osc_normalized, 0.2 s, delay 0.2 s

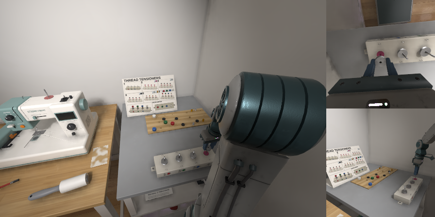R 357 -202 97, 9 0 -100, 2 100 0, 31. Base. Camera 9 128 633, 79 -20 -57, -25 -97 0

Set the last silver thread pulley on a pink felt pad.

[0.000, 0.000, -0.145, 0.000, 0.000, 0.000, 1.00, 0.000, 0.000, 0.000]
